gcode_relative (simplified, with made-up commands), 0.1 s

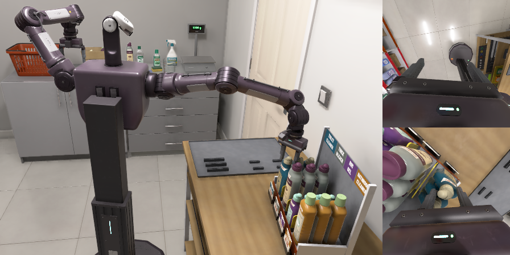R -51 -793 229, 2 2 -100, 65 76 2, 52. L 413 356 480, 0 0 -100, 0 -100 0, 110. Base. Camera -1242 -466 959, 89 8 -45, 10 -99 3

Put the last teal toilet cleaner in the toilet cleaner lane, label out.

T1 G91 G1 X0.4 Y0.3 Z3.9
